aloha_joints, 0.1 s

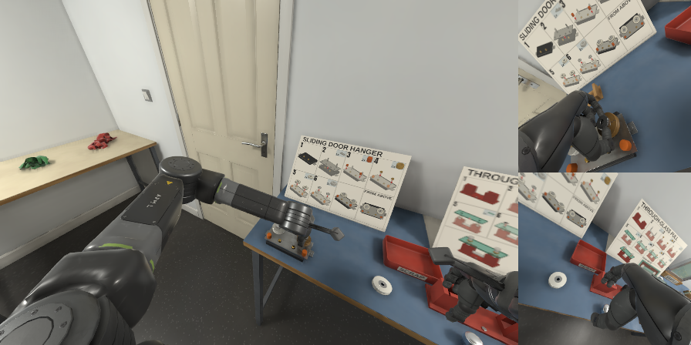R joints 96 56 -98 127 -127 81 -93, 438 -211 137, 0 0 -100, 98 -20 0, 59, tips 15 10 124, 23 84 125, 6 84 125, -10 40 67, -22 39 60. L joints 87 38 -105 109 42 -70 90, 497 128 43, 1 -1 -100, -100 -8 -1, 11, tips 17 -29 106, 17 -65 108, 7 -45 63, -10 -42 56, -22 -42 51. Torso joints 325. Base. Camera 78 47 577, 71 44 -54, 52 -85 -1
[1.519, 0.657, -1.831, 1.903, 0.731, -1.222, 1.571, 0.11, 0.017, -0.029, 0.106, 0.017, -0.065, 0.108, 0.007, -0.045, 0.063, -0.010, -0.042, 0.056, -0.022, -0.042, 0.051, 1.668, 0.980, -1.706, 2.220, -2.225, 1.421, -1.627, 0.62, 0.015, 0.010, 0.124, 0.023, 0.084, 0.125, 0.006, 0.084, 0.125, -0.010, 0.040, 0.067, -0.022, 0.039, 0.060, 0.325, 0.000, 0.000, 0.000]

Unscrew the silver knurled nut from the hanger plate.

[1.478, 0.508, -1.767, 1.807, 0.796, -1.582, 1.957, 0.00, 0.018, -0.036, 0.104, 0.019, -0.057, 0.105, 0.007, -0.044, 0.063, -0.010, -0.042, 0.056, -0.022, -0.042, 0.051, 1.668, 0.980, -1.706, 2.219, -2.224, 1.421, -1.627, 0.62, 0.015, 0.009, 0.124, 0.023, 0.084, 0.125, 0.006, 0.084, 0.125, -0.010, 0.040, 0.067, -0.021, 0.039, 0.059, 0.325, 0.000, 0.000, 0.000]
